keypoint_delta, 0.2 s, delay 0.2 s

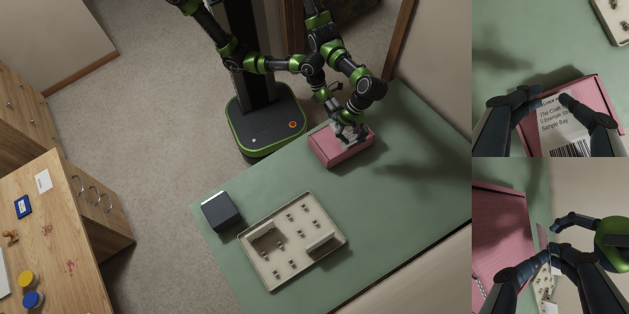R 172 1178 703, 43 32 -84, 15 -95 -28, 0, tips 0 -8 144, 12 3 146, -12 3 146. L 210 1193 621, 11 95 -31, -99 11 0, 24, tips 0 21 145, 12 -20 147, -12 -20 147. Base. Camera 2189, -17 88 44, 98 19 0

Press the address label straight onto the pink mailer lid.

R496520507497521509500514503t500526484i500477486m500478488 L498514506495501504504500503t500501500i500500500m500500500 B500500500
